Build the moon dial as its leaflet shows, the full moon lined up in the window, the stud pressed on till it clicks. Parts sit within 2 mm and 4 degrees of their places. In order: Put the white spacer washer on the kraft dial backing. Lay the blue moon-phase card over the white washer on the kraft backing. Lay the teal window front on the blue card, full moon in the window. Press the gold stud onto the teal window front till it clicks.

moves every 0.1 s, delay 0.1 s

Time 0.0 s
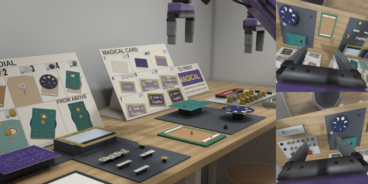C511 R616539662500600500437500422094e696478684 L535526597500600500437500422094e564478518

hold
B500500506
B500500520
L500500499 B500500539
B500500554
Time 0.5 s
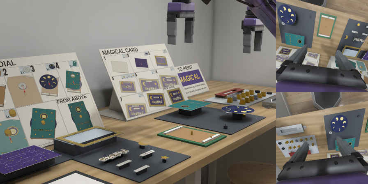C511 R612539660500600500440500420094e694478685 L535526592500600500440500420094e565478516

R498499497 L499500497 B500500560
B500500557
R500500500 B500500547
B500500530
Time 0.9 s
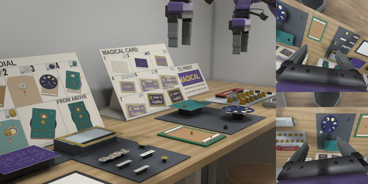C511 R596539647500600500456500410094e670478687 L533526566500600500456500410094e578478496

B500500512
R502500502 L500500503
hold
L500500501
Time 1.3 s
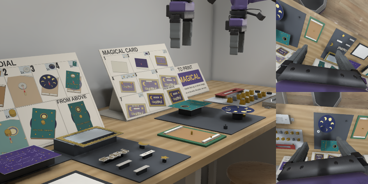C511 R595539646500600500458500409094e668478687 L533526564500600500458500409094e580478495

hold
hold
R500500500
R498501502501500501500
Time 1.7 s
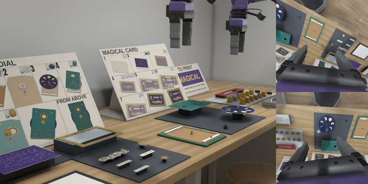C511 R595539646500600500458500409094e668478687 L533526564500600500458500409094e580478495

R492503505503499504500
R484506509505499507500
R476509513508498511500
R468510517510496515500
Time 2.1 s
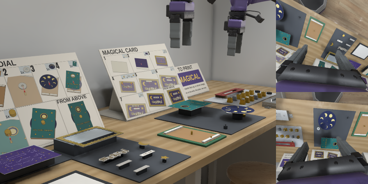C511 R590541649492600506459502409094e667478687 L533526564500600500458500409094e580478495

R461510519512494519500
R454508518513492523500
R448506514514489526500
R444502508514484529500
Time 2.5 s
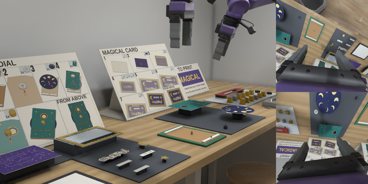C511 R574544656465592519467507406094e664479687 L533526564500600500458500409094e580478495

R442499498514479530500
R444496485513474530500e488506501
R450495470511469530500e488506501
R458488458507465529500e492506502
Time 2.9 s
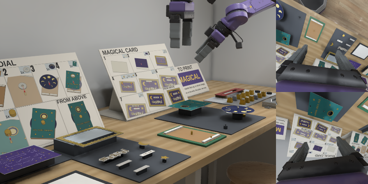C511 R556544653434573518488514402094e661481687 L533526564500600500458500409094e580478495

R467478452503463529500e497506505
R479471448501461526500e501506506
R494475445501459522500e503507507
R510485443503457516500e503508507
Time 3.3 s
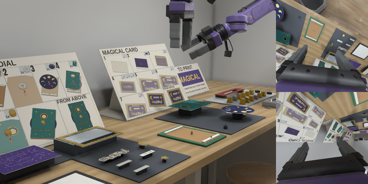C511 R544535633412543479533522408094e658483688 L533526564500600500458500409094e580478495

R524499446506455509500e503509507
R537514453510455503500e503509507
R547528465514457497500e503509507
R553540479518460493500e502507506
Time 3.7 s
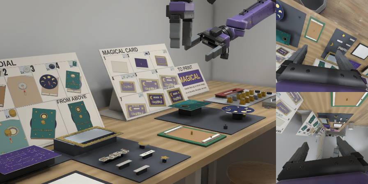C511 R553537617429540443570533436094e659485690 L533526564500600500458500409094e580478495

R556549495523464489500e501507505
R555554511526468486500e501506505
R551555527530473485500e501506504
R546553540532478485500e501504503
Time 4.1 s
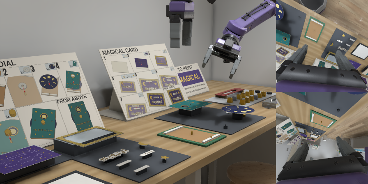C511 R573554616464566434593533482094e660487692 L533526564500600500458500409094e580478495

R540547549533482486500e500504502
R533540555532486488500e501503502
R526532557531489489500e500502502
R520524556529492491500e500502501
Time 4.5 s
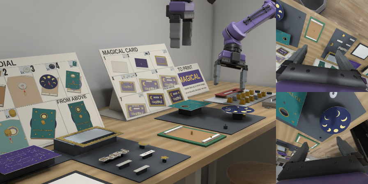C511 R587571634489591460597518514094e661489694 L533526564500600500458500409094e580478495

R515517551526494493500e499501500
R511512545523496495500e499501500
R507507536519497497500e499500500
R505504527514498498500e499500500
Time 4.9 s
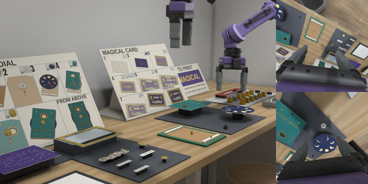C511 R592577652498599489597504524094e662490694 L533526564500600500458500409094e580478495

R503502517509499498500e498500499
hold
R500500503
hold
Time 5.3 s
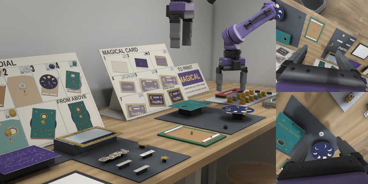C511 R593578658500600500597500526094e661490694 L533526564500600500458500409094e580478495

hold
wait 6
R500513499500500500460
R499527499500500500460
R499537499500500500460
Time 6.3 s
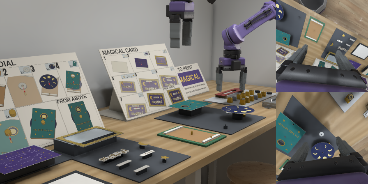C511 R593579658500600500597500526077e661491694 L533526564500600500458500409094e580478495

R498539499
R499538498500500501500e483516502
R500537498e484516502
R500529499e488514501
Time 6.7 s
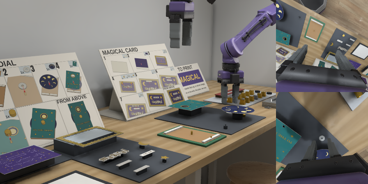C511 R592593657501600500597499526037e654495694 L533526564500600500458500409094e580478495

R500520500e492509500
R500510500e496505500
Re498502500
hold
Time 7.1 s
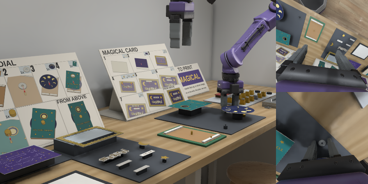C511 R593601657500600500597500526037e651499695 L533526564500600500458500409094e580478495

hold
R500501500500500500478
hold
R499501500500500501508
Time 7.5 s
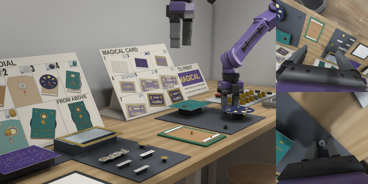C511 R593601657500600500597500526023e651499695 L533526564500600500458500409094e580478495

R500500500500500500500
hold
hold
hold
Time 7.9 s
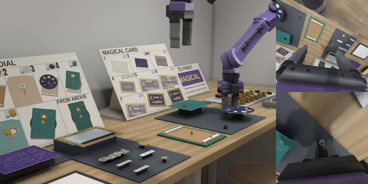C511 R593601657500600500597500526031e651499695 L533526564500600500458500409094e580478495

R500500500500500500484
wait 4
R500500500500500500490
hold
hold
R500484500 L502506498500499500460
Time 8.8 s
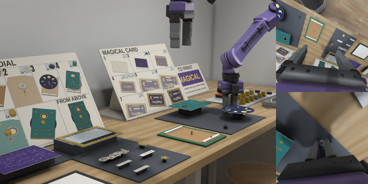C511 R593601657500600500597500526023e651499695 L533526564500600500458500409094e580478495

R499468499 L504513495500498500460
R495458493500499500500 L506520492500498500460
R490460482500496500500 L508525490500497500476
R479473465500493500500e477487482 L508530489500497500500
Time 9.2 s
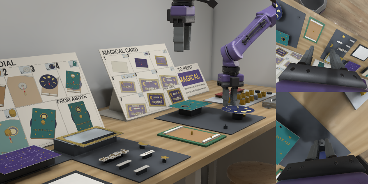C511 R592592656500600500596500526023e654494694 L534530563500600500460500408054e580479493

R469487450500490500500e458494473 L508533489500496500500
R462497440500488500500e446500466 L509535488500496500500
R460500436500487500500e446504461 L509536487500495500500e498518482
R461500435499487501500 L510535487500496500500
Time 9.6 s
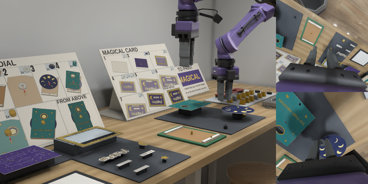C511 R580585638500600501592499539023e636491681 L538543558500600500465500406032e580485485

R461500435499487501500 L511535488500496500500
R461500435499487501500 L511535488500496500500
R460500435499487501500e460519451 L510535488500496500500
R460501436499487501500e464523449 L510535488501495500500
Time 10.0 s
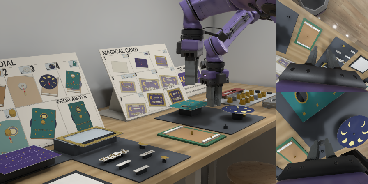C511 R566585614501600501584499554023e620496663 L542556554500600500470500405032e580491479

R460501436499487501500e469526446 L510535488501495500500
R461501437500487501500e474528441 L510533489500496500500
R464502440500488501500e480531441 L510530489500497500500
R471511452500491502500 L508525491500497500500
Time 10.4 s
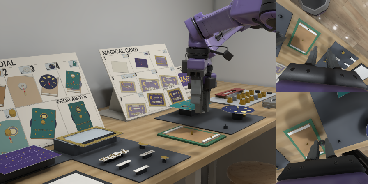C511 R552585591501600501574499567023e609506642 L545569549500600500475500403032e580497474

R479520467499494502500 L507522493500497500500
R488527483 L505516495
R494527494499498501500 L504511497500499500500
R498519500500499501500
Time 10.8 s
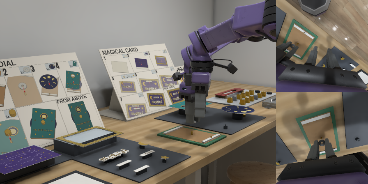C511 R545592579500600500569500572023e607515631 L547577547500600500478500402032e580501472

L501502499
hold
L500500500
hold
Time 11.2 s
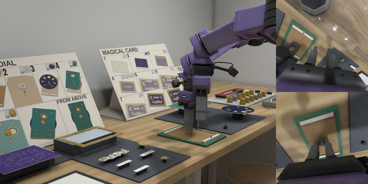C511 R545596579500600500569500573023e607517631 L548578546500600500479500402032e580501472

hold
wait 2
R501502501
R502504501
R502507501
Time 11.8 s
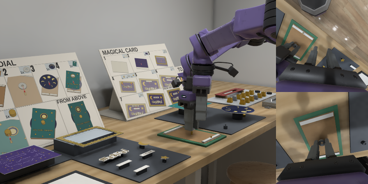C511 R545596579500600500569500573023e607517631 L548578546500600500479500402032e580501472

R501508501
R500508500
R500507500
R500506500
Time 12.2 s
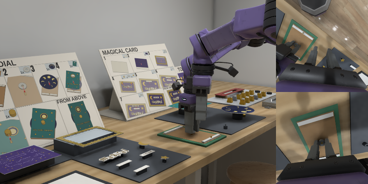C511 R545599579500600500569500573023e607518631 L548578546500600500479500402032e580501472

R500504501
hold
hold
hold
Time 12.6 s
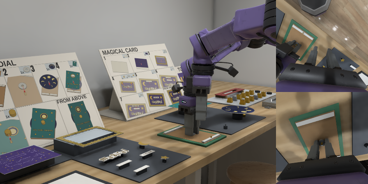C511 R545600579500600500569500573023e606519631 L548578546500600500479500402032e580501472

R500500500500500500510
hold
hold
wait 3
R501483501
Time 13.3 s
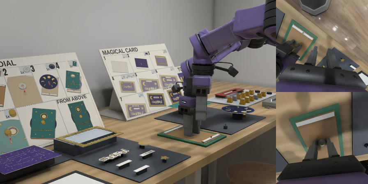C511 R545601579500600500569500573033e606519631 L548578546500600500479500402032e580501472

R503468505500499500500
R510458519500495500500e505470528
R519463536500491500500e510468547 L502500503e498501502
R527475552500487499500e515471561 L507503516e492493513
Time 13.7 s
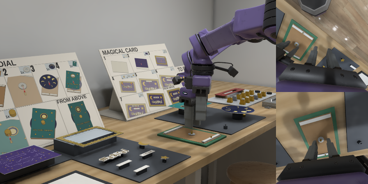C511 R547592582499600500567500574033e607512635 L547578546500600500479500402032e580501472

R533488561500484499500e521478566 L514507532e483483528
R536497566500483499500e526486567 L523511549e476474546
R536500567500482499500e530492565 L531513559e474473559
R536501567500482499500e535496561 L537512564e476476567
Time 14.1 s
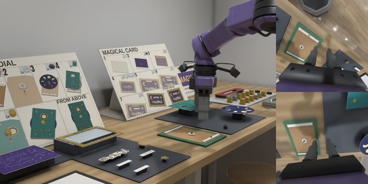C511 R559585605499600500550501586033e617502664 L553581559500600500479500402032e572493487

R536501566501482498500e539499557 L541510564e480481570
R536501564501483498500e542502553 L544508563e486485570
R533501559501484499500e542505546 L547507561e493488571
R525507545500488499500 L550505559e500490570
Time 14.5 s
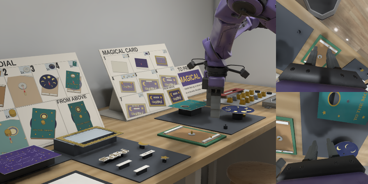C511 R571585629500600500530500595033e632503684 L568584582499600499479499402032e567486513

R516512529500493499500 L552503557e506492568
R508512514 L554501555e511495566
R503506505501499499500 L555500553e516497564
L556500553e521500562
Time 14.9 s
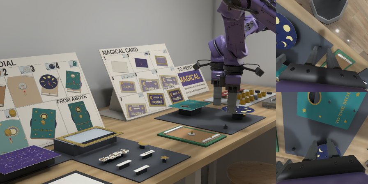C511 R577588639500600500522500598033e637505690 L586585603499600499479499402032e570484538

L555499553e525503560
L554500552e528506556
L551501549e529509551
L539506537e523511540
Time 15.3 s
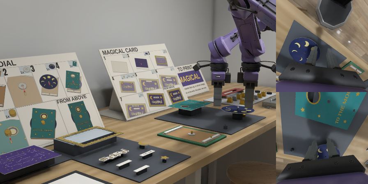C511 R577589639500600500521500598033e637505689 L606586622499600499479499402032e580486560

L525511524
L511510511
hold
hold
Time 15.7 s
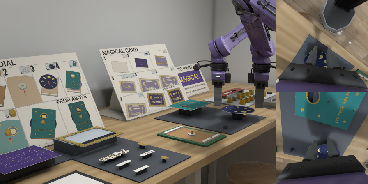C511 R577589639500600500521500598033e637505689 L615589630500600500479500402032e584489567

hold
hold
hold
hold
R500504500 L500504501500499500500
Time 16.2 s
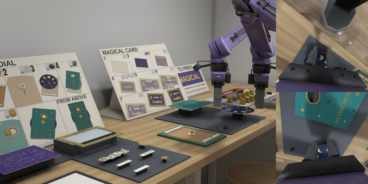C511 R577589639500600500521500598033e637505689 L615589630500600500479500402032e584488567

R501509500500499501500 L500508501
R501512500 L500511501
R501512500 L500511501
R502507500 L499508501
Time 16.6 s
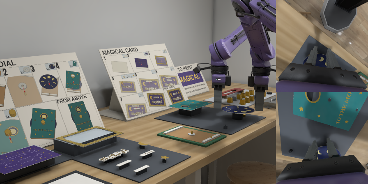C511 R577592639500600500521500598033e637506690 L615592631500600500479500402032e584489568

R503503499 L497504500
R504500499 L496500500500500499500
R504500498 L496499501
R503500499
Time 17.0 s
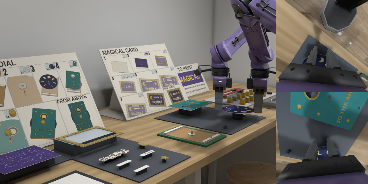C511 R578593639500600500521500598033e637507690 L614593631500600500479500402032e584490568

hold
L498500500500500501500
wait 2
R502495500499502499500 L497495499500502501500
R502491502499504499500 L497490498500504501500
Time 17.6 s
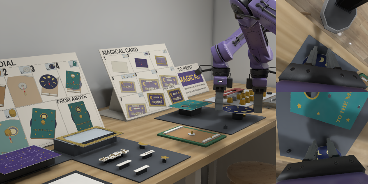C511 R578593639499600500521500598033e637507690 L614593631501600500479500402032e584491568

R502488502500506499500 L495487496500506501500
R501489501500508499500 L494488492500508501500e491497488
R497492499500513499500 L488492485500513501500
R493496497500518499500 L481496477500518501500
